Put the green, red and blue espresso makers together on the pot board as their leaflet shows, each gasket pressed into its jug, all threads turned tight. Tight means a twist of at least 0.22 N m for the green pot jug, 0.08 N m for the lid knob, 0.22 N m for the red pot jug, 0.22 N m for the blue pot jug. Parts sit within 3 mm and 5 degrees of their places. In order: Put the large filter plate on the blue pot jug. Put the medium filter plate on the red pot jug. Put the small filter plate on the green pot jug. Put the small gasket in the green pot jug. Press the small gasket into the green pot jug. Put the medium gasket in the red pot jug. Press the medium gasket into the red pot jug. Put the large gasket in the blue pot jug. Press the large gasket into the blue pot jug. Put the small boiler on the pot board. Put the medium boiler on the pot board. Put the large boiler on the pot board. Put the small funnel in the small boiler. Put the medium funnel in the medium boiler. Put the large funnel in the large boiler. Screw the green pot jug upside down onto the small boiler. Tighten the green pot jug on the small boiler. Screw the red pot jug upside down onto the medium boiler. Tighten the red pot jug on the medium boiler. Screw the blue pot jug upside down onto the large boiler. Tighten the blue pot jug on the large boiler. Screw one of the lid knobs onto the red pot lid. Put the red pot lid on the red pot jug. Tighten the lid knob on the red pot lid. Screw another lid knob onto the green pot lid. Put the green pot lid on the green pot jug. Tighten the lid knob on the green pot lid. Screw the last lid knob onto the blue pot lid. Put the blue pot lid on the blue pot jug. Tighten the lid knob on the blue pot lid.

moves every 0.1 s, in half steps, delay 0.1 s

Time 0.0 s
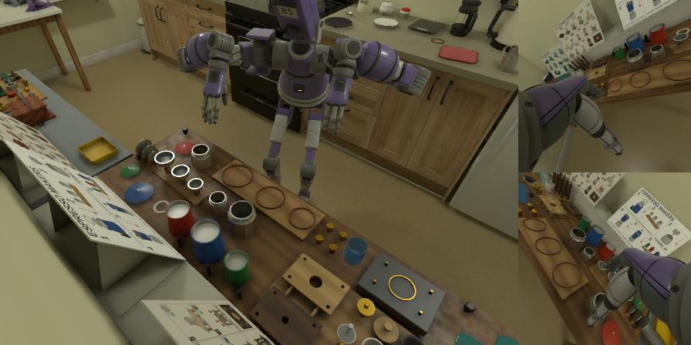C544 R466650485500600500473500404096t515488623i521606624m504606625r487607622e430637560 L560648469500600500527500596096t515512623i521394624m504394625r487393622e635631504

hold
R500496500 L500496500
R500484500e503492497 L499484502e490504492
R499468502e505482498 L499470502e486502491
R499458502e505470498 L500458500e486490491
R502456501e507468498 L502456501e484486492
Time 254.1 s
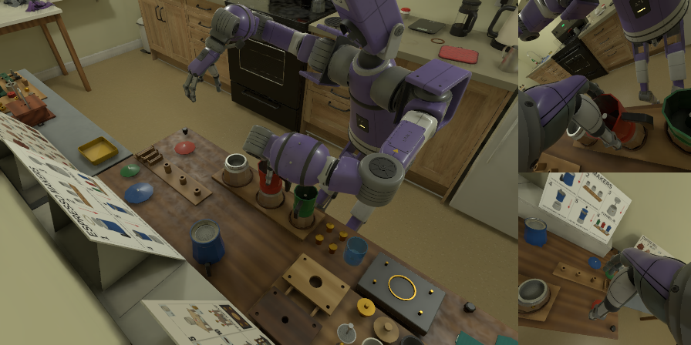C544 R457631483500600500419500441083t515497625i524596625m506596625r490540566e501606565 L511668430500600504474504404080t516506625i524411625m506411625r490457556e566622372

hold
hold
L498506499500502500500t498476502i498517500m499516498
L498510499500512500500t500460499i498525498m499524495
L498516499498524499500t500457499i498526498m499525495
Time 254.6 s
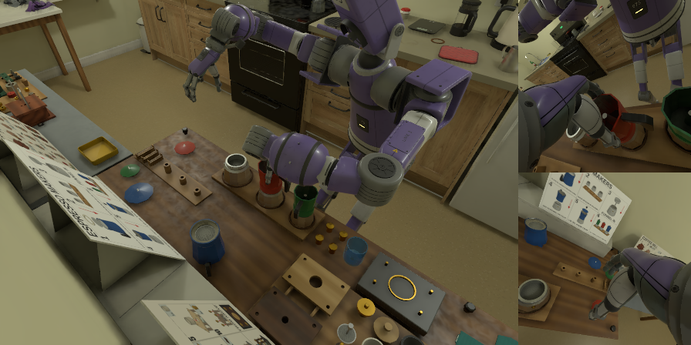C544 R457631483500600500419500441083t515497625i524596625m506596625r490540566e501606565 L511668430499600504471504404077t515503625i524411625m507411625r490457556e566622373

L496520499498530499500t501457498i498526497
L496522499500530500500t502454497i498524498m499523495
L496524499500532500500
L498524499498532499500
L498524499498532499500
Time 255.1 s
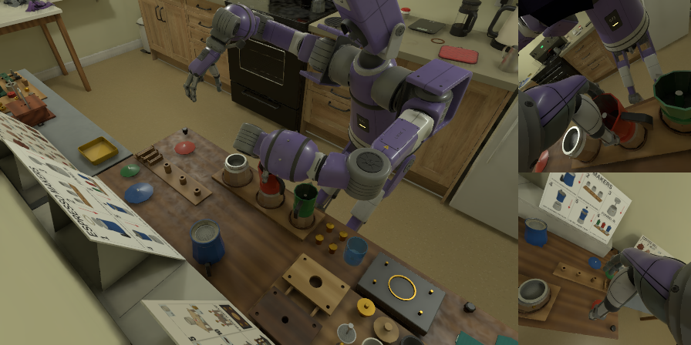C544 R457631483500600500419500441083t515497625i524596625m506596625r490540566e501606565 L511668430500600505446504416074t515500625i525411625m507411625r490457556e560623378

L496526501499530497500
L496526501499530497500
L498524499498532499500
L498524499498532499500
L496524501498530499500
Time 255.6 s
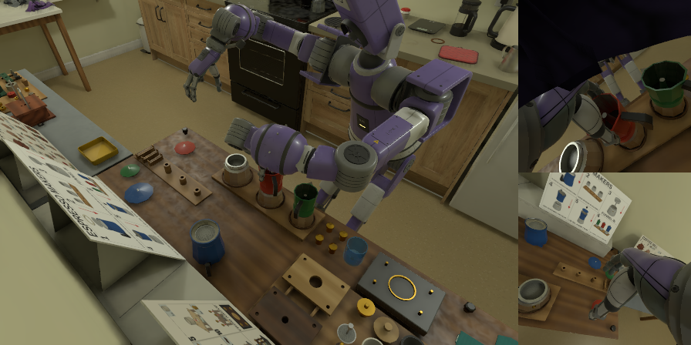C544 R457631483500600500419500441083t515497625i524596625m506596625r490540566e501606565 L511669429501600504425504435074t516499625i524411625m506411625r490457556e555623384

L496524501498530499500
L498524499498532499500
L498524499498534499500
L498524499499530497500
L498524499498524499500
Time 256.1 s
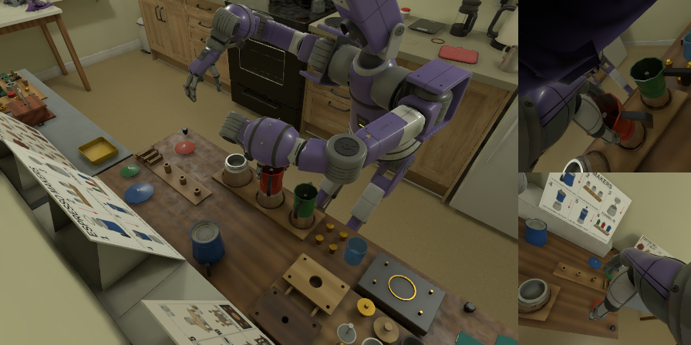C544 R457631484500600500419500441083t515497625i524596625m506596625r490540566e501606565 L511669429503600503409504458073t518499625i524410625m506411625r490457556e550622389

L497524501500516500500
L498502499501494498500
hold
hold
Lt504457497i498526498
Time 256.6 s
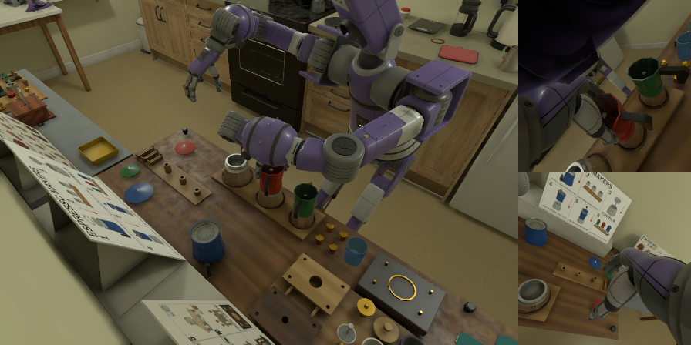C544 R457631483500600500419500441083t515497625i524596625m506596625r490540566e501606565 L511668429503600503408504460073t515499625i524410625m506410625r490457556e550622390

hold
L500500500
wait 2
Lt504456497
Lt503471500i498517500m499516498
Lt501493501i500504500m500504500
Lt500501500i500499500m500499500
Lt500501500i500499500m500499500
Lt500501500i500499500m500499500
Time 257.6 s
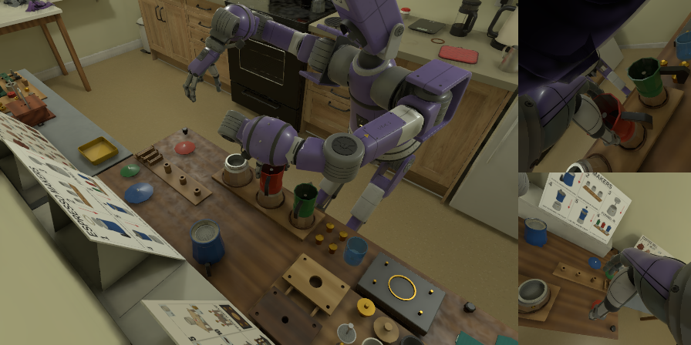C544 R457631483500600500419500441083t515497625i524596625m506596625r490540566e501606565 L511668429503600503408504461076t516500625i524409625m506409625r490457556e550622390

Lt500501501i500499500m500498500
Lt500506499i500491500m500491500r500501502
Lt500508498m500488500r500501505
Lt500507498i499493500m500492500r500501505
L500502500t500506498r500501505
L500494500t499501500r500501505
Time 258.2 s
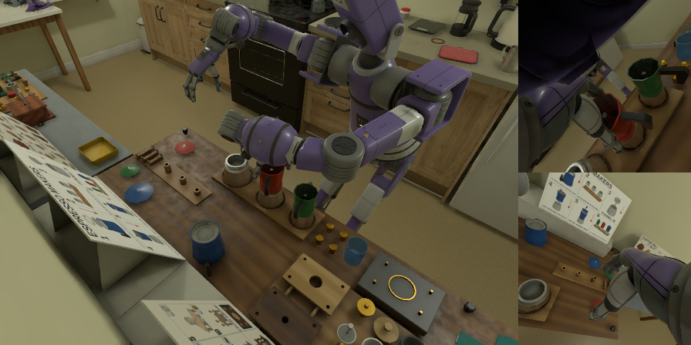C544 R457631483500600500419500441083t515497625i524596625m506596625r490540566e501606565 L511668429503600503408504461096t516511623i524398625m506397625r490458560e550622390

L500474500t499497501r500501505e499474497
L498454499t499495502e497452497
L498444499e499446497
L500448500e501452498
L500458500e499456502
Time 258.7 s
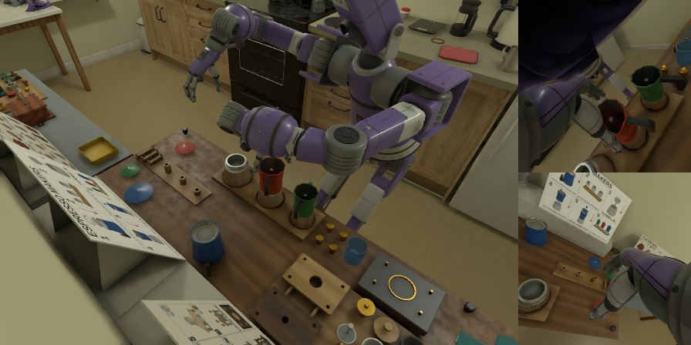C544 R457631483500600500419500441083t515497625i524596625m506596625r490540566e501606565 L511660429503600503408504461096t515509624i523397625m506397625r490460566e549614390

L500472500
L500486500
hold
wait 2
Rt500498499i500504499m500501499
Rt500489497i499514495m500508497r500500508
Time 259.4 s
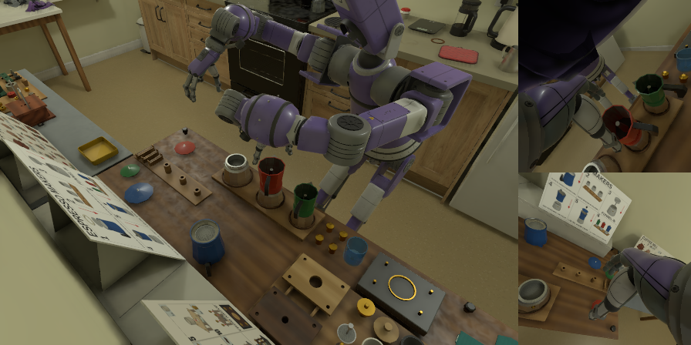C544 R457631483500600500419500441083t515497625i524596625m506596625r490540566e501606565 L511653429503600503408504461096t515509624i523397625m506397625r490460566e549608390

Rt499478492i498525489m499521493r498512532
Rt500472486i497524488m498524490r497556547
Rt500477485i498521486m498523488r495585530
Rt499488490m499514491r498571509
Rt500495494i500506495m499510493r502536493
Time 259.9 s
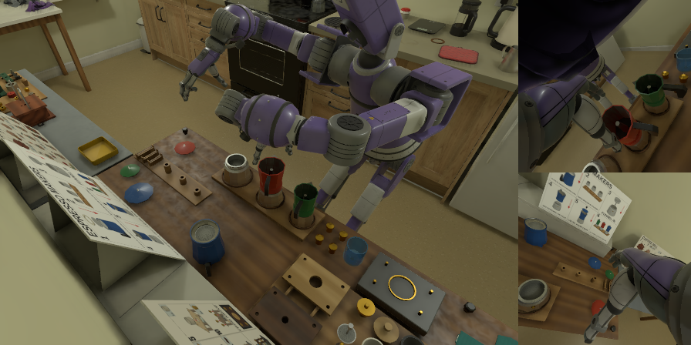C544 R457631483500600500419500441096t515468612i521624612m505621615r486588616e501606565 L511653429503600503408504461096t515509624i523397625m506397625r490460566e549608390

Rr502515492
hold
L486502486500474500500t500501500e508486490
L467504467498436499500e517484476
L457504455496416499500e521496469
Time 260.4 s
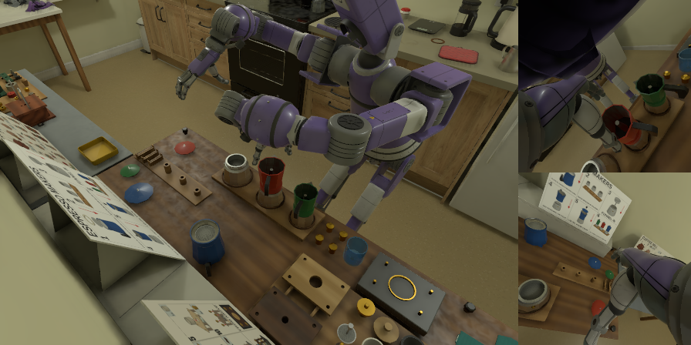C544 R457631484500600500419500441096t515464606i521630607m504630608r487630605e501607565 L510654428503600503412504453096t515509624i523397625m506397625r490459566e550606389

L454506452496412499500e527508465
L455510454498412499500
L455510454498412499500
L453512454497410501500e536502460
L453516454497410501500e539498461
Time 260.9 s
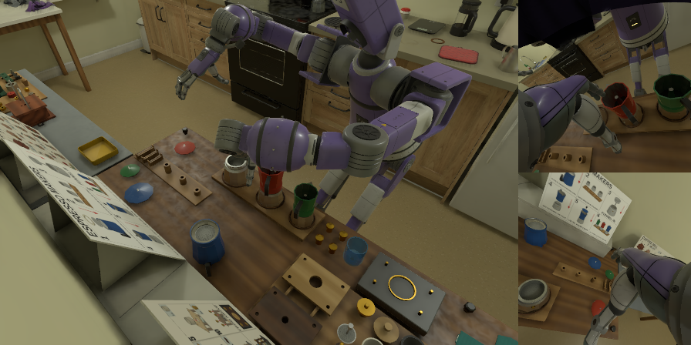C544 R457631483500600500419500441096t515463606i521630607m504630608r487630604e501606565 L497655416503600502474503403096t515510624i523397625m506397625r490460566e557608380

L455516454497412501500e541496463
L453516454497412501500e534494470
L453516454497410501500e535486474
L455516454497412501500e528476482
L455518454497412501500e518470492
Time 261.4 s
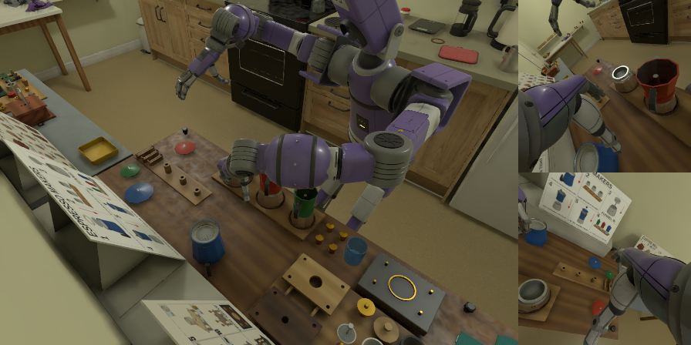C544 R457631483500600500419500441096t515463606i521630607m504630608r487630604e501606565 L484660403502600501556500417096t515510624i523397625m506397625r490460566e566606372

L454516456497412501500e505460504
L452516455497410501500e489448519
L454516456497410501500e469440540
L454516456497412503500e458450551
L454516456497412503500e454478552
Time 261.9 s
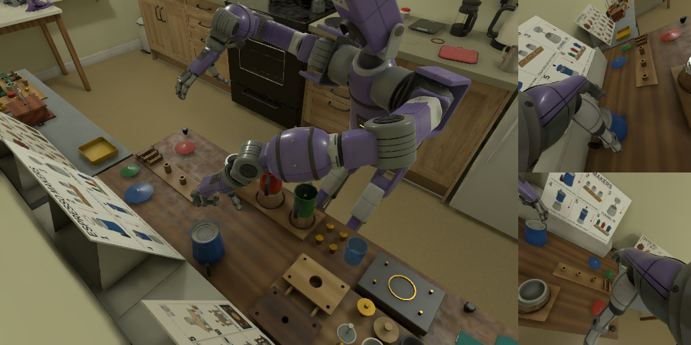C544 R457631483500600500419500441096t515463606i521630607m504630608r487630604e501606565 L472665390502600501599498487096t515510624i523397625m506397625r490460566e565594375

L460512463497426503500e459508538
L470510470497444501500e468526525
L481508483497466501500e479522516
L491504495497486501500e491510507
hold
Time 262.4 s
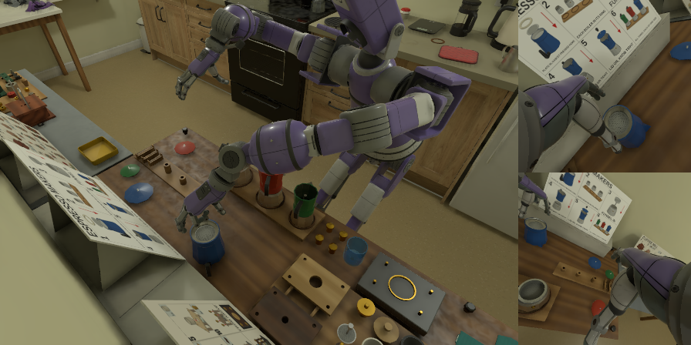C544 R457631483500600500419500441096t515463606i521630607m504630608r487630604e501606565 L462668381500600501589499546096t515510624i523397625m506397625r490460566e556596384

hold
hold
hold
hold
L502528501e498524495
L502556501501502498500e495552490
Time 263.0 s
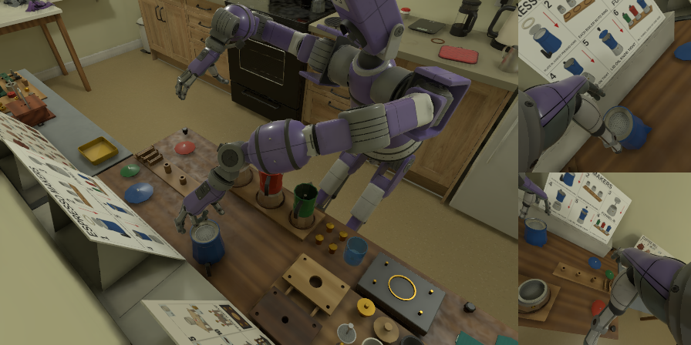C544 R457631483500600500419500441096t515463606i521630607m504630608r487630604e501607565 L462668381500600500588500547096t515510624i523397625m506397625r490460566e555596384

L502562501e498560489
L500546500e501548492
L502536501e499534496
L500520500e501520498
L500508500e498510499
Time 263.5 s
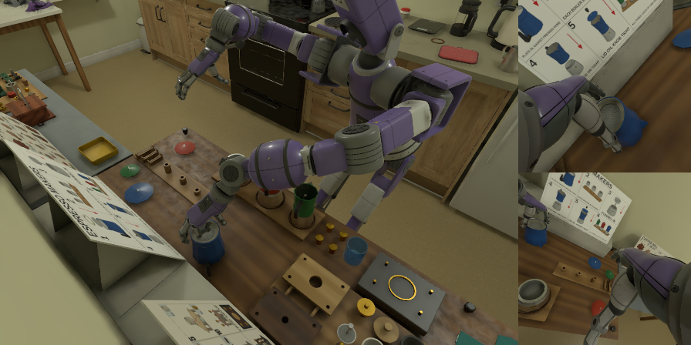C544 R457631483500600500419500441096t515463606i521630607m504630608r487630604e501607565 L462681381501600500589499546096t515510624i523397625m506397625r490460566e555608382

Le498504499
hold
hold
Lt500497501i500504501m500502500
Lt500494501i500506501m500505500
hold
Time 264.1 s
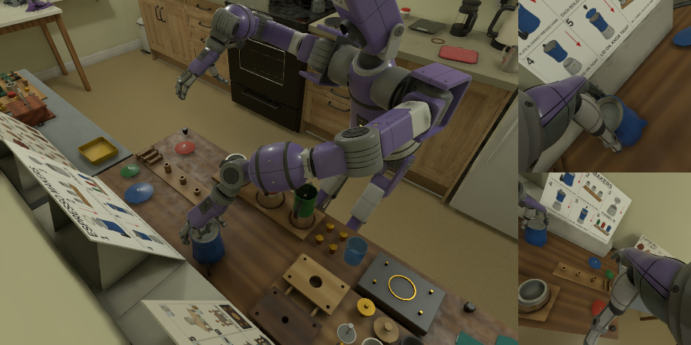C544 R457631483500600500419500441096t515463606i521630607m504630608r487630604e501607565 L462682381500600500589499546095t515509624i523399626m506398625r490460566e555610382

Li501504500m500505500
Lt500497500m500505500
Lt500497500i500502500m500505500
Li500503500m500505500
Lt500497500m500500499
Lt500501500i500498500m500501500
L500500500t500492501i500501500m500504500r500500499
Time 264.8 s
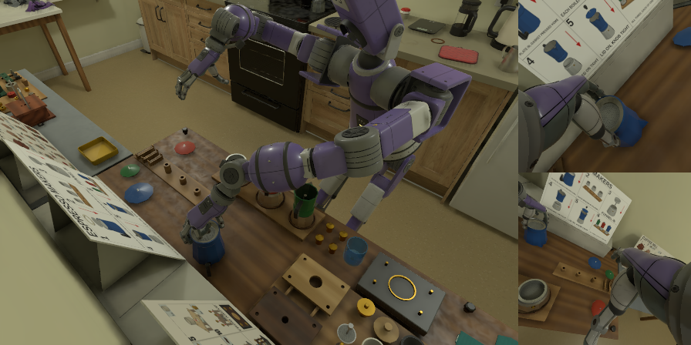C544 R457631483500600500419500441096t515463606i521630607m504630608r487630604e501607565 L462682381500600500589499546081t515502625i524405626m506406625r490460566e555609382

Lt500484501i499506501m500509500r500500497
Lt501477501i499511501m500511500
Li499509501m500511500r500500497
Lt500479500i499509500m500512499r500500497
hold
Lr500500497
Li500509501r500499497
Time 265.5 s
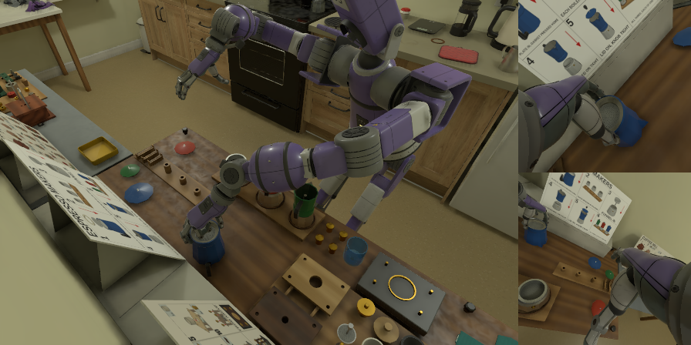C544 R457631483500600500419500441096t515463606i521630607m504630608r487630604e501607565 L462682381500600500589500546078t515499625i524406626m506407625r490459561e555610382

R501500496499502497500t500503503i500497503m500497503r500498503 L500496500t500473499i499511501m500514499
R510500482485518488500t500508507i500491507m500491507r500492507 L500476500t502458495i499519500m500521497r500499498
R520500467474534478500t500512509i500487510m500488510r500488510 L502452501501498503500t502454493i498522500m500524496r500499498
R526500463470540470500t500511508i500487509m500487509r500487509 L509434503506492506500t502453492i498524500m500525496
R527502461470540466500t500508505i500493505m500495503r500495504 L523426508514484509500r500499498
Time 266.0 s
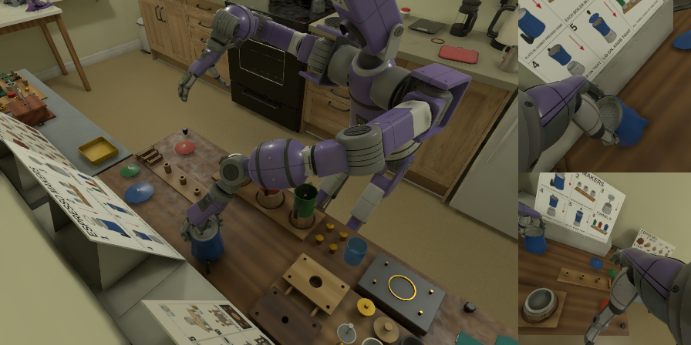C544 R459631479508599489412502452096t515470612i521622614m504623615r487624611e500606565 L462677381500600501588500547077t515498625i524407626m506407625r490458557e556607381

R526502458472540465500t500505503i500496503m500495503r500495503 L536422511527474514500e550452461
R526502458475540462500t500503502i500498502m500497502r500497502 L550418516538466520500e566452451
R527504461476536460500t500502502i500499501m500499501 L555422519542462519500e571460455
R527504459477534456500t500508503i500490504m500494502 L555424519545462516500
R526504458480534455500t500497498i500499500m500499501 L555432519548462513500
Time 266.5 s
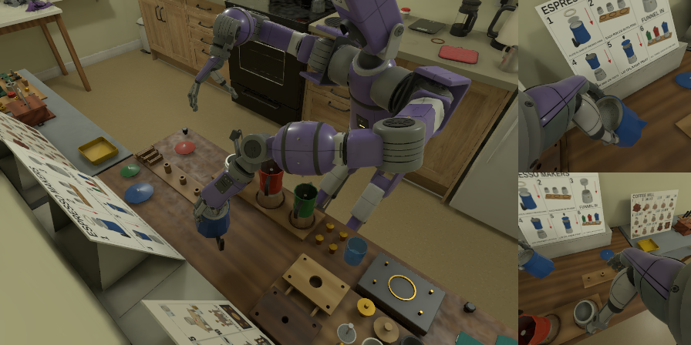C544 R467631467531585458405526484096t515480619i521614620m504614621r487614617e497605561 L472656385482595524573497568076t514498625i524407626m506407625r490457556e571595370

R526504458481532453500t500504501i500497501m500498501 L555442519551464512500
R527504459482528449500t500497499i500504498m500502500 L555450519552468508500
R526504458484526450500 L554454521553470506500e566498475
R526506458486524448500t500498499 L552454521556472505500
R527506459487520447500e485500482 L552456521556474503500t505454492m500526496
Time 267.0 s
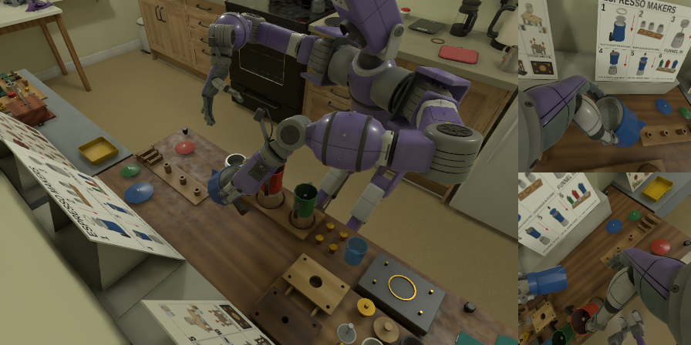C544 R474631455548560436422563501096t515482620i521611621m504613622r487614617e494605556 L485642391462576552552471580076t514498625i524407626m506406625r490457555e590593362

R526506458488516445500e487500483 L553466519557476501500
R526506458488514445500e485506478 L552476521558480499500
R528506457489512443500e485510478 L551490523561484496500
R528506457489508443500 L551500523563486497500
R521504465491504454500 L552506521563490497500
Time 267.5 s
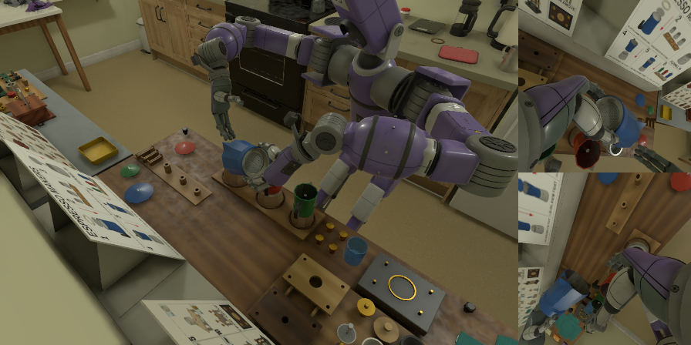C544 R482632443557524421464593502096t515481619i521612620m504613622r487614617e490607550 L499631398446542573535432565076t514498625i524407626m506406625r490457555e607598357

R515504476494502468500 L550510522561494496500
R508502488497500484500 L538506518548496496500
L529504513535498498500
L514502507520500498500
R499500502500500500500
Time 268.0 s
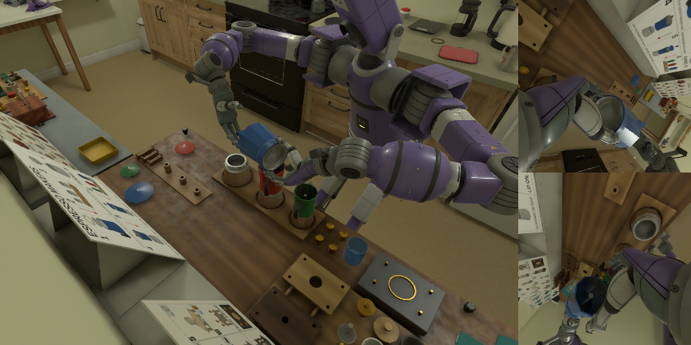C544 R487632436559500419495600497096t515481619i521612620m504613622r487614617e487609546 L511631403441504580528408526076t515498625i524407626m506406625r490457555e621608356

L500500500502500501500
R500500500
hold
hold
L500500500502500501500
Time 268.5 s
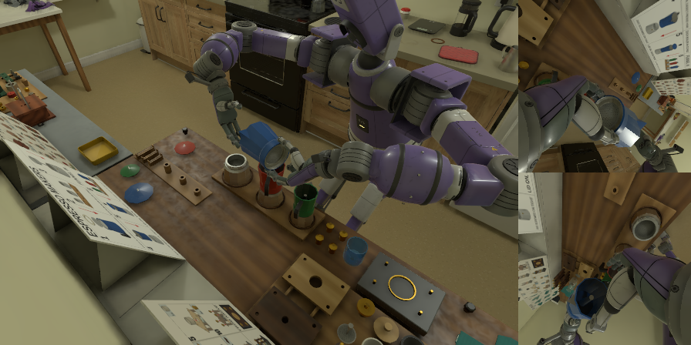C544 R487632436559500419495600497096t515481619i521612620m504613622r487614617e487609546 L512632404441500581528406521076t515498625i524407626m506406625r490457555e621609356

hold
R503500497 L500498500
R520502480497502501500
R537502460495506502500
R542502453
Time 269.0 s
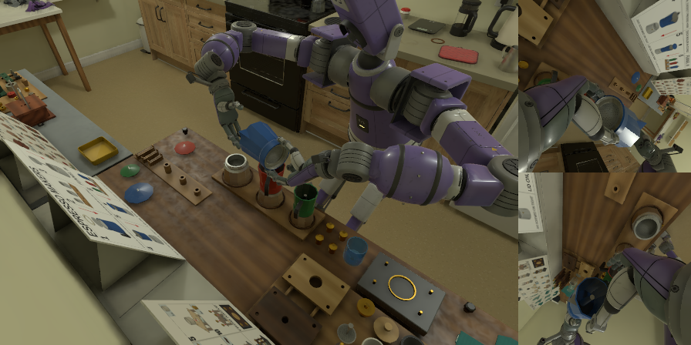C544 R487632435559500419495600497096t515481619i521612620m504613622r487614617e487609545 L512632404441500581528406520076t515498625i524406626m506406625r490457555e621609356

R538502454498502499500
R530500458
R525500464
R518498474
R512500485
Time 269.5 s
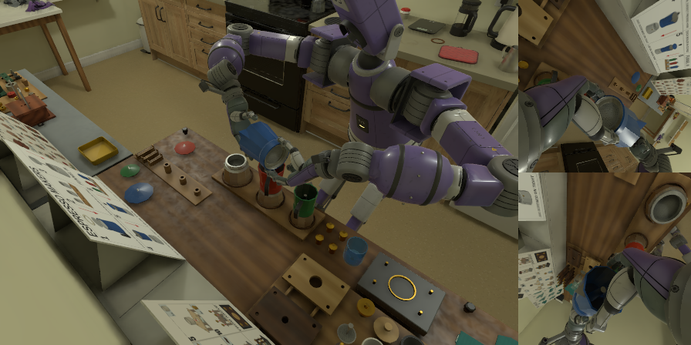C544 R498632422556498417495600494096t515481619i521612620m504613622r487614617e484609538 L512632404441500581528406520076t515498625i524406626m506406625r490457555e621609356

R504500495
hold
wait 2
Rt500502502i500499501m500497502r500498501
Rt500504503i500497502m500495503r500496503
Rt500505503m500494503r500496503
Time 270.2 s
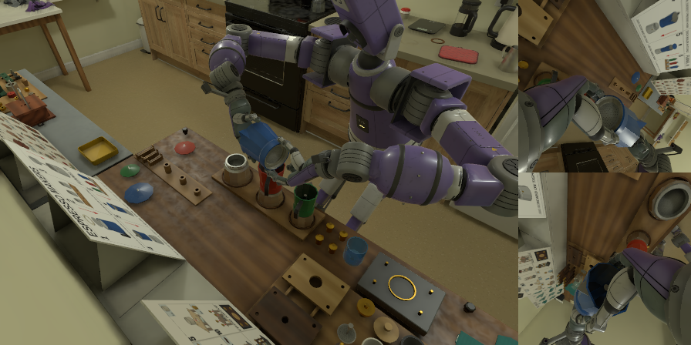C544 R499632420556498417495600494096t515481619i521612620m504613622r487614617e483608536 L512632404441500581528406520076t515498625i524406626m506406625r490457555e621609356

Rt500506503i500496503m500494502r500496503
Rt500507502i500496502m500494501r500494502
Rt500502501i500497502r500494501
Ri500497501m500494500r500494500
Rm500495500r500495500
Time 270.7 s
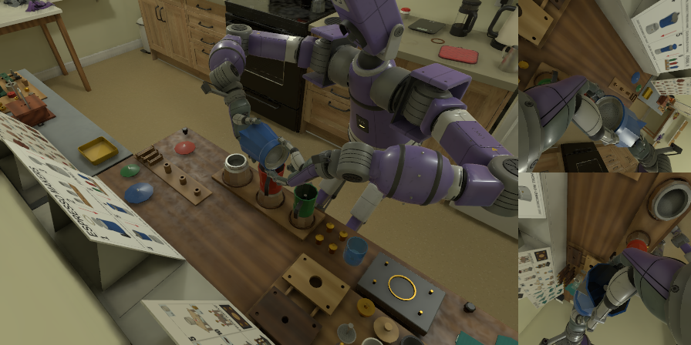C544 R499632420556499417495600495096t515483621i521612622m504604625r488606621e483608536 L512632404441500580528406520076t515498625i524407626m506406625r490457555e622609356

Rm500495500r500495500
Rm500495500r500494500
Rm500495500r500494500
Rt500507502i500493502m500499500r500498500
Rt500514504i500490504m500498501
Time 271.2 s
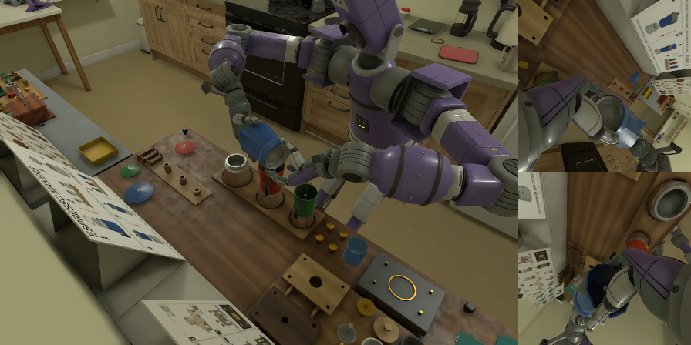C544 R499632420556499417495600495096t515483621i521611622m504598625r488597621e483608536 L512632404441500581528406520076t515498625i524407626m506406625r490457555e622609356

Rt500520505i500487504m500496500
Rt500521505i500487504m500494500
Rt500519504
Rm500492501
Rt499517504 Lt505454493m499526496
hold
Rt499521504i499485504m500491500 Lt504465497i499518500m500520498
Rt500539504i499477506m500486500 Lt501488501i500506501m500507500
Rt501549502i499472506m500483499 Lt500501500i500499500m501500500
Ri499471505 Lt500501500m500499500
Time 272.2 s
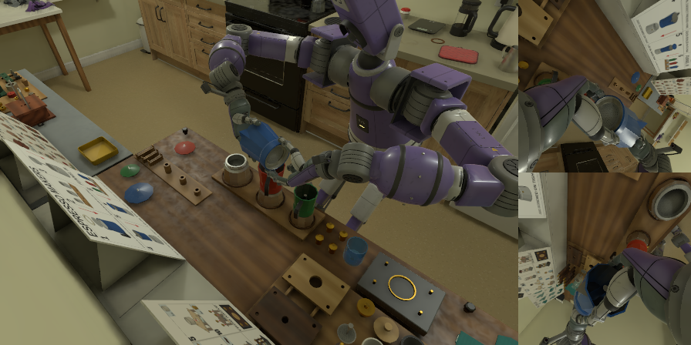C544 R499632420556498417495600494096t515490624i521607624m504598626r488597621e483609536 L512632404441500581528406520078t515499625i524406626m506406625r490457555e622609356

Rm500482499 Lt500501500i500498500m500498500
Ri499470505 Lt500502500i500498500m500498500
Lt500506500i500498501m501496500r500501502
Li500496500m501496500r500501505
Li500495499r500502507
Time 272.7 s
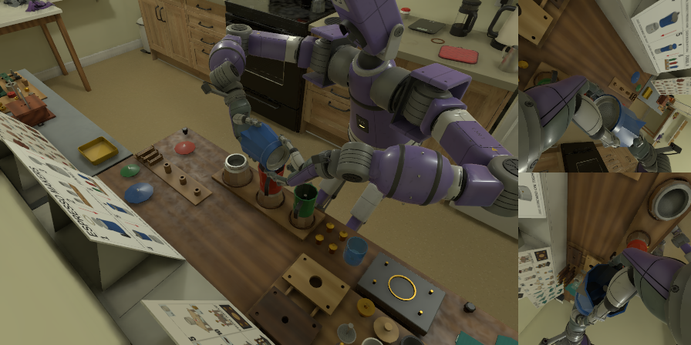C544 R499632420556499417495600495095t515492624i521605624m504598626r488597621e483609536 L512632404441500581528406520089t514504625i524401626m506401625r490458556e621609356

Li500496499m500499500r500502506
R499498502498500506500 L503502497t500501500r500501505
R492498516491500531500e510488527 L516502478i500501500
R485496531482498555500e520482545 L533500456497500501500i500504501r500500502e538500505
R486494533480496569500i499473505m501481499r500499501 L542498447487502500500m500501500
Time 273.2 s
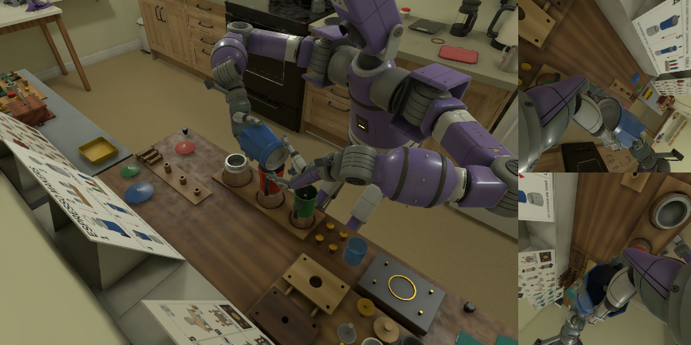C544 R498632422556504418478597490095t515492624i521605624m504598626r488597621e484607538 L514632400441500580528406520094t514507624i524398625m506399625r490460565e623610356

R491496524478492573500 L543496445477502500500i500501500r500500501
R493498519478488575500i498473505r500491501 L541496445461502501500
R493498519478484575500t502544501r500493501 L540494446449504501500
R493500519478480573500 L538492454444508501500
R493502521478478573500 L535492455442512501500
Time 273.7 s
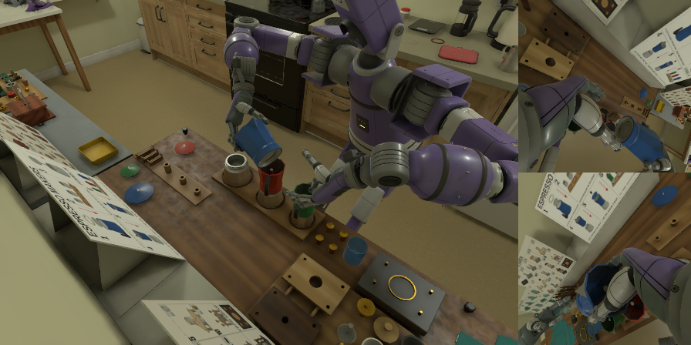C544 R495632428555525420427562470095t514492624i521606624m503598626r487596622e489607550 L525632387442522579529416545093t515507625i524399625m506399625r490460566e635608358

R495500520479474571500 L533494454443514499500
R495500520481470572500 L536494453444518497500
R493502519482468568500e517500525 L534494457446520496500
R493502519484466564500e513492517 L534494459448520496500
R497500514489472549500e508492513 L527496467461518497500
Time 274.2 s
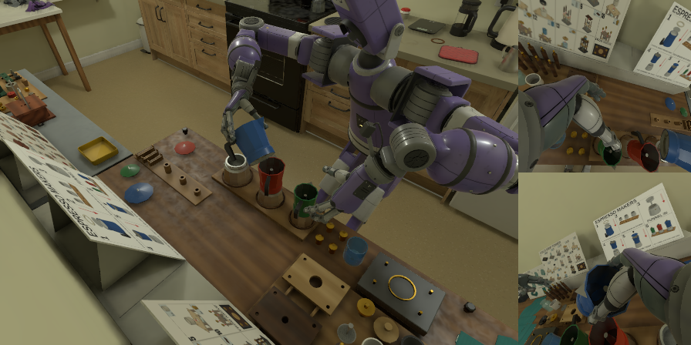C544 R494634434550548428419496442095t514492624i521606624m503598626r487595622e495610558 L535631373454562564538449577093t515507625i524399625m506399625r490460566e641606360

R497500509491478537500e506500508 L519498475472514494500
R495500507492480529500e504510506 L516498480478512496500
R495500507494482528500e504518506 L513498481480512497500
R499500510493480531500e505526504 L516498480477514494500
R499502510492474535500e503530503 L519498477473516492500
